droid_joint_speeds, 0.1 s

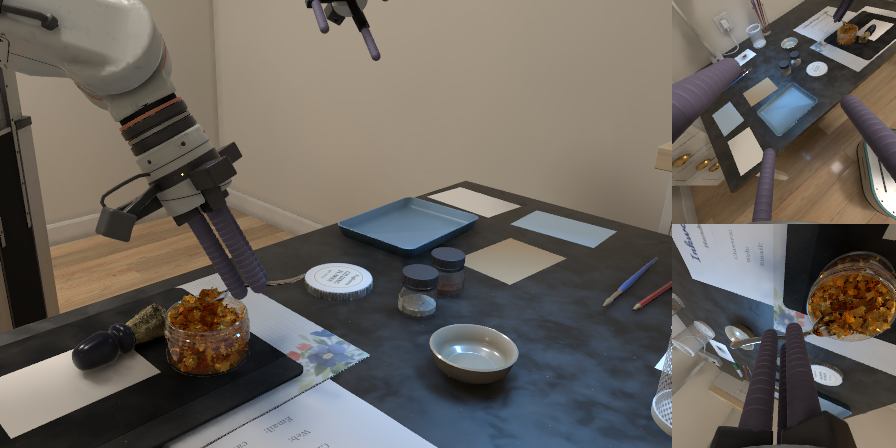R joints 87 108 68 128 41 55 -81, 451 -511 102, 48 -7 -87, -87 -17 -46, 12. L joints 135 51 28 118 30 -30 75, 567 78 308, 21 -87 -44, -97 -22 -3, 116. Torso joints 753. Camera 536 -1059 376, 0 93 -36, 100 1 2

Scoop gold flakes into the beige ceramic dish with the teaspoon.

[-0.01, -0.36, 0.22, -0.43, 0.76, 0.61, -0.67, 0.92, 0.00, 0.00, 0.00, 0.00, 0.00, 0.00, 0.00, 0.00, 0.000]
